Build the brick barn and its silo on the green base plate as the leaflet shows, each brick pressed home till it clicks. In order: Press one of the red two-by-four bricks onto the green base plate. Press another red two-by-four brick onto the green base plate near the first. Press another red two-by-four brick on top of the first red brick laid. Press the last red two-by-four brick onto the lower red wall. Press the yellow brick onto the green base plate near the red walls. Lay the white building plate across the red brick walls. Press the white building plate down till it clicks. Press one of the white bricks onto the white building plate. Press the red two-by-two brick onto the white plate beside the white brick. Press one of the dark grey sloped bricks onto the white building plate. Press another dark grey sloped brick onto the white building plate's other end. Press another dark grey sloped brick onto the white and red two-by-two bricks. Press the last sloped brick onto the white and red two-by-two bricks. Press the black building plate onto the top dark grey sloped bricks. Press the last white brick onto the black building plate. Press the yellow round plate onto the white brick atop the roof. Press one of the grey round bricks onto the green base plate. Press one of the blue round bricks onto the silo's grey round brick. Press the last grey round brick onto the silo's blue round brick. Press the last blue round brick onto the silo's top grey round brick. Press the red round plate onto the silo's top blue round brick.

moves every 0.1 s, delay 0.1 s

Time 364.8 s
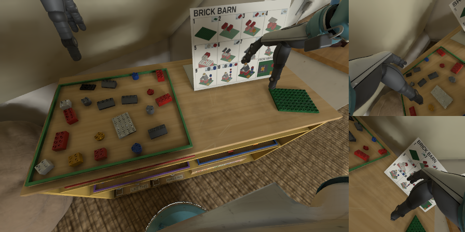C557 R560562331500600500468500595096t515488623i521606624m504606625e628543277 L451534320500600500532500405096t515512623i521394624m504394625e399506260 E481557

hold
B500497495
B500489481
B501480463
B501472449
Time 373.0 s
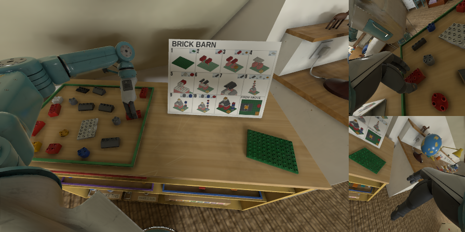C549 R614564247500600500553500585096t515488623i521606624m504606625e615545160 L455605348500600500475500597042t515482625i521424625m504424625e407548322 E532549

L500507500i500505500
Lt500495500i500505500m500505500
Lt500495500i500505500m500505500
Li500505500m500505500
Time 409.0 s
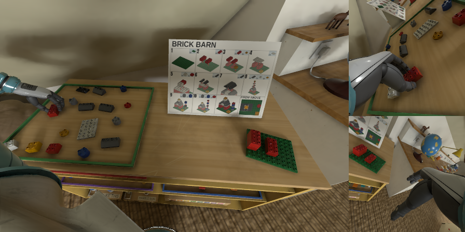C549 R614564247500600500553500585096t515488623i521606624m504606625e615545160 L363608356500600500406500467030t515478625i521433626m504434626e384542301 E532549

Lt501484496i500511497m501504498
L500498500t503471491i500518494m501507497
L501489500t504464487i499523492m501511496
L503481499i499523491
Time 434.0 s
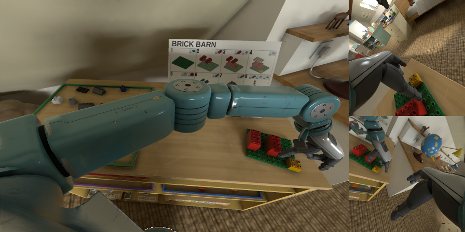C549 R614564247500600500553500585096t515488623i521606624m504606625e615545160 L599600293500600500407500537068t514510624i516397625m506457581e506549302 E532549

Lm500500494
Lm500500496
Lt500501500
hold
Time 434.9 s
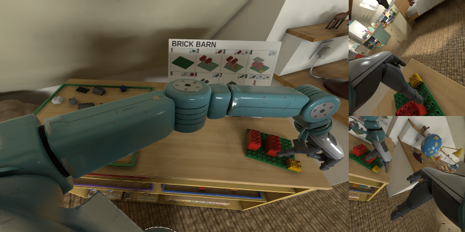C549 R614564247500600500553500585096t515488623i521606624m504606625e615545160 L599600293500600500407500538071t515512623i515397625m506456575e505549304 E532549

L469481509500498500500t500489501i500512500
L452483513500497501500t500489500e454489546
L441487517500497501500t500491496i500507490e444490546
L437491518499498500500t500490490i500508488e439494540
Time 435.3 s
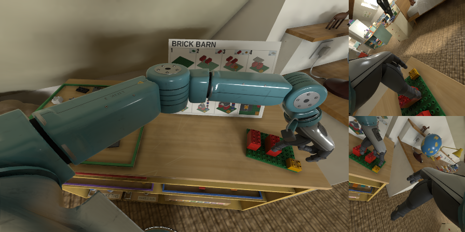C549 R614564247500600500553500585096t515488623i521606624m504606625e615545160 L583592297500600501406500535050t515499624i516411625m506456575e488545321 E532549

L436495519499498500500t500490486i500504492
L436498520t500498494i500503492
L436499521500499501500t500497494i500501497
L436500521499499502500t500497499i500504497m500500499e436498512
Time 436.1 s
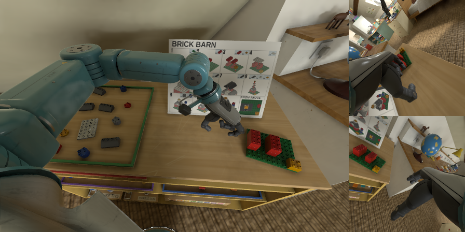C549 R614564247500600500553500585096t515488623i521606624m504606625e615546160 L529590314501600501404501529032t516486610i516421611m506456574e432544332 E532549

L435504518499495501500m500500501e433497480
L435504517500494501500e436495474
L435504516500494501500
L435504515500493500500
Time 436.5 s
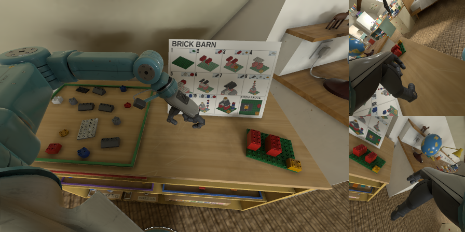C549 R614564247500600500553500585096t515488623i521606624m504606625e615545160 L502592321500600500402500522033t516486609i516419610m506456574e404542321 E532549

L434504512499491500500
L434504511499490501500
L435505509500490501500
L434505508500489501500
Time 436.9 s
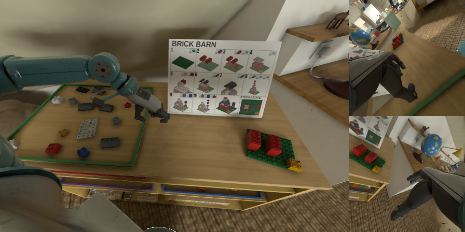C549 R614564247500600500553500585096t515488623i521606624m504606625e615545160 L474593326501600500400501509033t516486609i516419610m506456574e383537300 E532549

L434505506500489501500e471486445
L434506505500488501500e479490448
L434507505500489501500e484492451
L435508504500489500500e489494455
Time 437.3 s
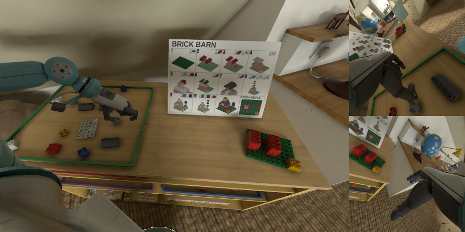C549 R614564247500600500553500585096t515488623i521606624m504606625e615545160 L445596329500600500400500492033t516486609i516419610m506456574e373532277 E532549

L439509504500491500500e493497464
L445509503500493501500e496500474
L454510504500495501500
L464510504500497501500
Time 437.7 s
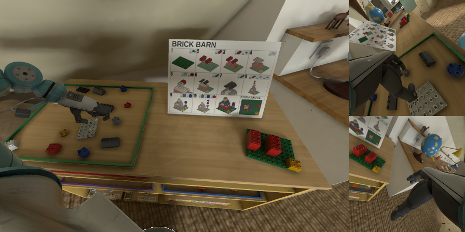C549 R614564247500600500553500585096t515488623i521606624m504606625e615545160 L420600330501600500402501480033t516486609i516419610m506456574e370532265 E532549

L476510503
L486510501
L494506500
L499502501
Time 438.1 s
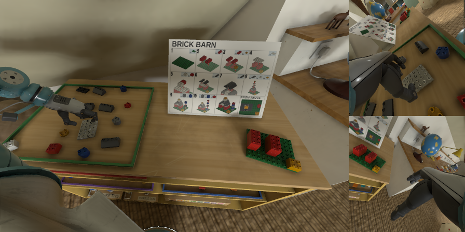C549 R614564247500600500553500585096t515488623i521606624m504606625e615545160 L411604331500600500402500478033t516486609i516419610m506456574e370533264 E532549

hold
hold
hold
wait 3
L501499500
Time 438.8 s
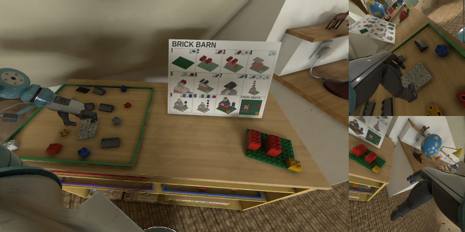C549 R614564247500600500553500585096t515488623i521606624m504606625e615545160 L411604331500600500402500478033t516486609i516419610m506456574e370533265 E532549

hold
hold
hold
L500505500
L500510500
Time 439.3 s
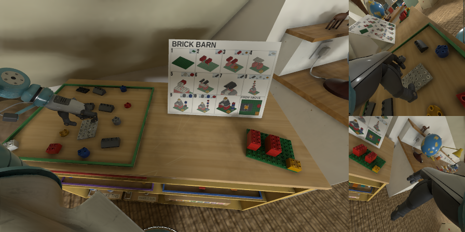C549 R614564247500600500553500585096t515488623i521606624m504606625e615545160 L411604331500600500402500478033t516486609i516419610m506456574e370533265 E532549

L500514500
L500515500
L500513500
L500510500
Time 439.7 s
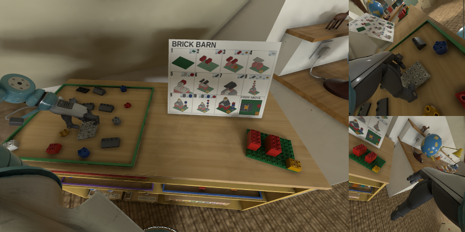C549 R614564247500600500553500585096t515488623i521606624m504606625e615545160 L411610331500600500402500478033t516486609i516419610m506456574e370535267 E532549

L500507499
L500505499
L500505500499500500500t501497498i500501500
Lt501495498
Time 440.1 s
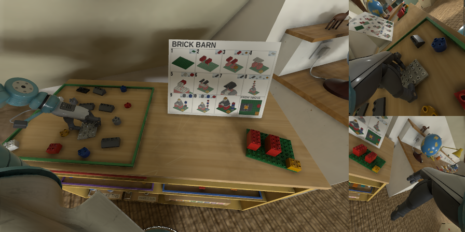C549 R614565247500600500553500585096t515488623i521606624m504606625e615545161 L411612332500600501402500478033t515486608i516418610m506456574e370535267 E532549

hold
Lt500499501i500505500
Lt500497500i501508499m500500498
Lt500495500i501510499m500500497
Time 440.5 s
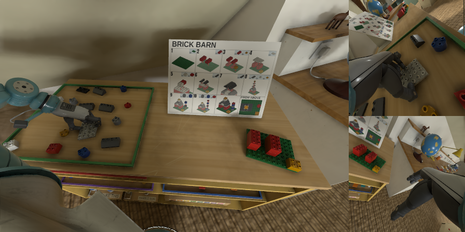C549 R614565247500600500553500585096t515488623i521606624m504606625e615545161 L411612332500600500402500478032t516485607i515418610m506456574e370535267 E532549

Lt500494500m500500497
Li501509498m500500497
Lm500500497
hold
Lm500500497
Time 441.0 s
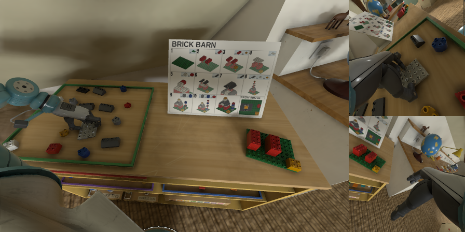C549 R614565247500600500553500585096t515488623i521606624m504606625e615545161 L411612332500600500402500478032t516485608i515418610m506456568e370535267 E532549

hold
Lm500500497
L500503499
L500497499m500500497
L501490499
L508483500
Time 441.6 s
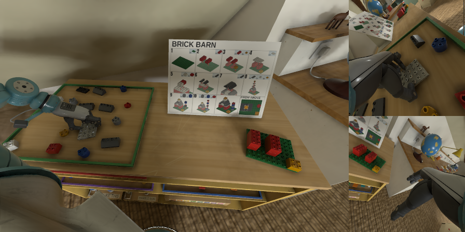C549 R614564247500600500553500585096t515488623i521606624m504606625e615545160 L411611331500600500402500478032t516485608i515419610m506456565e370534266 E532549

L517479500500499500500m500499498
L531481501500498500500
L544486503500498500500
L556489505500498499500
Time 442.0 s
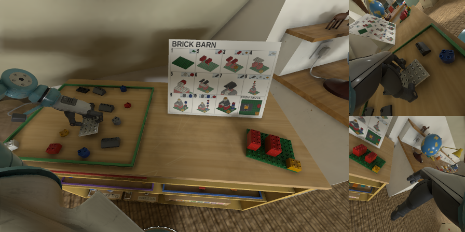C549 R614564247500600500553500585096t515488623i521606624m504606625e615545160 L421603332499600500403499476033t516485608i515419610m506455562e371531269 E532549

L562490507500497499500e507501533
L564491507e510507539
L565492507
L565493506500498500500
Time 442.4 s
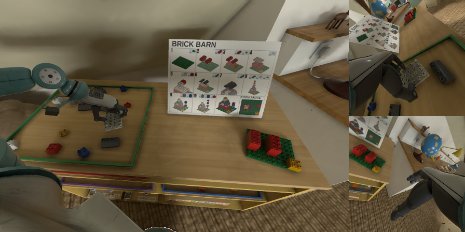C549 R614564247500600500553500585096t515488623i521606624m504606625e615545160 L447598334500600500404500474033t516485608i515419610m506455562e375533285 E532549

L565494504
L565495502500497499500
L565495500500495499500
L565495497500493499500
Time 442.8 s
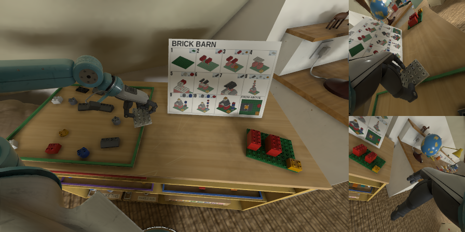C549 R614564247500600500553500585096t515488623i521606624m504606625e615545160 L475596336499600500404499470033t516485608i515419610m506455562e388540307 E532549

L565495494500491499500e550514545
L565496491501488500500
L565496489501486500500
L564496486500484499500
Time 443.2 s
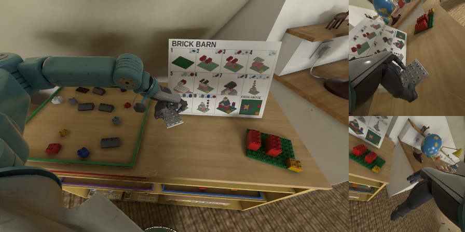C549 R614564247500600500553500585096t515488623i521606624m504606625e615545160 L503594333499600500410499457033t516485609i515419610m506455562e412546326 E532549

L564496484500482499500
L563497482500480499500e582508516
L563498481500479499500e584504507
L563498480500479500500e585503496
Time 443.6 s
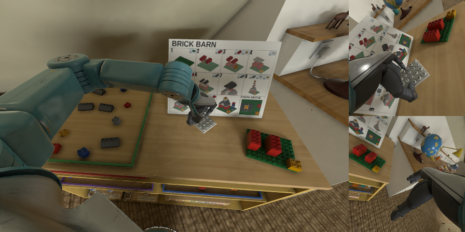C549 R614564247500600500553500585096t515488623i521606624m504606625e615545160 L530593327500600500425500434033t516485609i515419610m506455562e446550333 E532549

L563498479500479500500e585503486
L563500479501479499500e581501477
L562502481501480499500t499493498e575500469
L558502483500483500500e565498464
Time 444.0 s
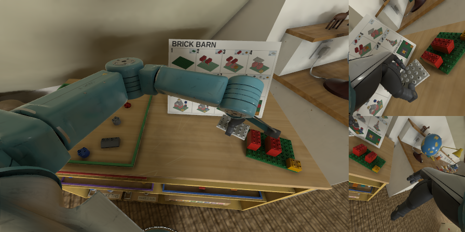C549 R614564247500600500553500585096t515488623i521606624m504606625e615545160 L557593318500600500449500414033t516485608i515419610m506455562e481551324 E532549

L552505485500487500500e555492464
L542509490500493499500e540490470
L532512494500497499500e527496476
L518513497500499499500e514503485
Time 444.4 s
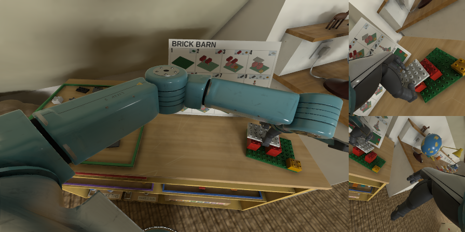C549 R614564247500600500553500585096t515488623i521606624m504606625e615545160 L577595313500600500464500407033t515485608i515419610m506455562e499548310 E532549

L506515499e504506495
L501509501e499504500
hold
hold
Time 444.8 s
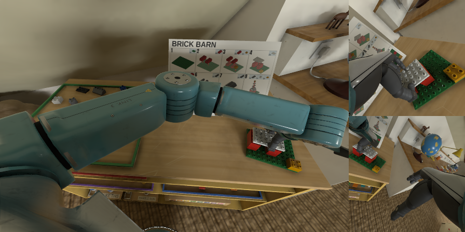C549 R614564247500600500553500585096t515488623i521606624m504606625e615545160 L581599313500600500464500407033t515485608i515419610m506455562e501549309 E532549

hold
hold
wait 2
L499502501498500501500
L499503502496500501500
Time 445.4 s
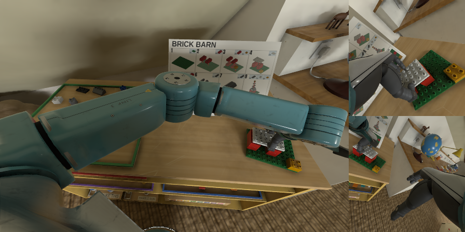C549 R614564247500600500553500585096t515488623i521606624m504606625e615545160 L581600313500600499464499407033t515485608i515419610m506455562e500550309 E532549

L500503501
L500502501
L500502500500499500500
L500502501
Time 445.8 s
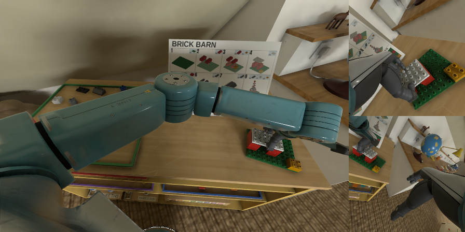C549 R614564247500600500553500585096t515488623i521606624m504606625e615545160 L580601313500600496465497407033t515485608i515419610m506455562e500550309 E532549

L500502501500500500500
L501502500500502500500
L500505500
L499507500500500500500
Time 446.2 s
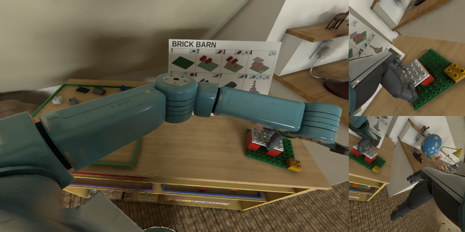C549 R614564247500600500553500585096t515488623i521606624m504606625e615545160 L581601313500600497464497407033t516485608i515419610m506455562e500550309 E532549

L499510500
L499513500
L499516500
L498519500
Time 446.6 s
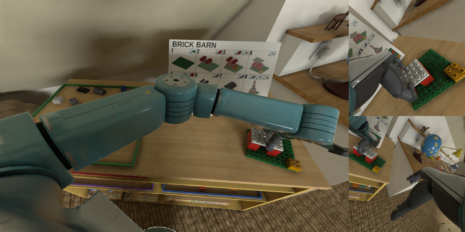C549 R614564247500600500553500585096t515488623i521606624m504606625e615546161 L581602314501600497464498407033t515485607i515418609m506455562e500551310 E532549

L498522500
L498524500
L498523501496499503500
L499523501493500504500
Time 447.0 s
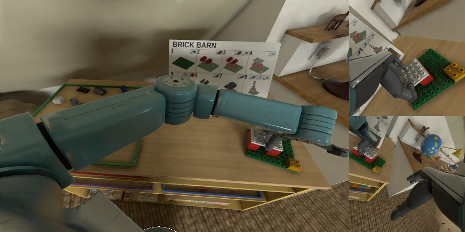C549 R614564247500600500553500585096t515488623i521606624m504606625e615546161 L581602314500600496464496407033t515484607i515417608m506455562e501552310 E532549

L499523502491500505500
L498522502492500505500
L498521501498499502500
L497520500504499499500
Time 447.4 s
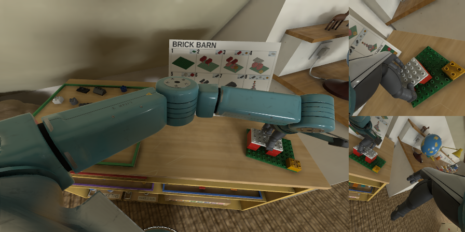C549 R614564247500600500553500585096t515488623i521606624m504606625e615546161 L581603313496599486464485408033t514485607i515417609m506455562e501552309 E532549

hold
hold
hold
L498521501504500501500
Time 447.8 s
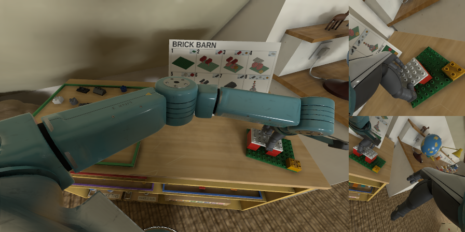C549 R614564247500600500553500585096t515488623i521606624m504606625e615546161 L581603313498599488464488407033t514484607i515416609m506455562e501552309 E532549

L498522501507500500500
L497522500508500499500
L497523500507500499500
L497523501508499499500
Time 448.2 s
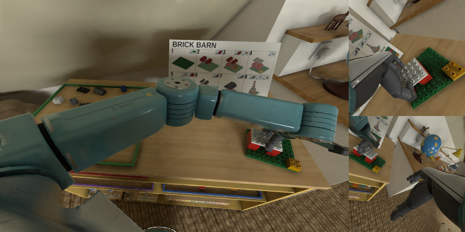C549 R614564247500600500553500585096t515488623i521606624m504606625e615546161 L581603313499600496464495407032t514483606i515415610m506455562e501552309 E532549

L497523501507499498500e498508500
L498523502501500501500
L498524504494500504500
L498524504490500505500t502499501i501510499m500500502
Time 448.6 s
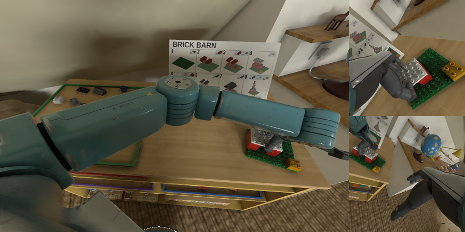C549 R614564247500600500553500585096t515488623i521606624m504606625e615546161 L581603313498600495464494407032t514483606i515415610m506455562e502551309 E532549

L498523504490500504500
L498522503496500502500t502496501i501510500
L498521501503500500500i501511499
L497521500507499499500
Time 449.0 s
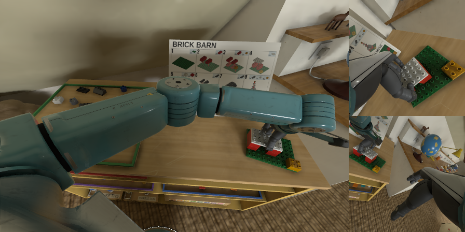C549 R614564247500600500553500585096t515488623i521606624m504606625e615546161 L581603313495599487464486408033t514484607i515417609m506455564e502551308 E532549

L497521500507499498500
L497522500505500499500
Lt502495500m500500499
L498522501503499500500
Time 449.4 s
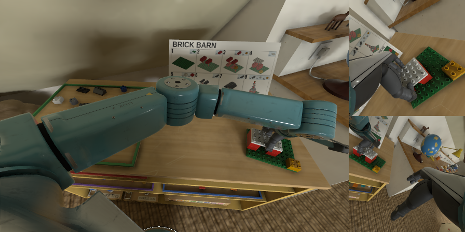C549 R614564247500600500553500585096t515488623i521606624m504606625e615546161 L581603313497600492464491407033t514483607i515416610m506455564e502552309 E532549

hold
hold
L498510502503500499500t501496500i501509499
L499500502505500498500t500499500i500503500
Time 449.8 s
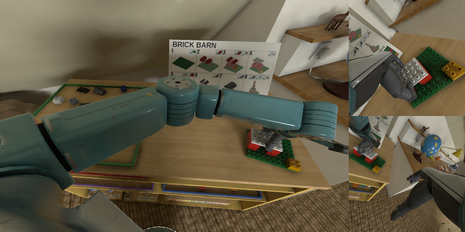C549 R614564247500600500553500585096t515488623i521606624m504606625e615546161 L581603313497600492464492407033t515483607i515416610m506455563e501552309 E532549

L500498502t499500500i500500501
L500498501t499501500i500498502
Lt500502502i500498504
L500499500t500503503i500497504
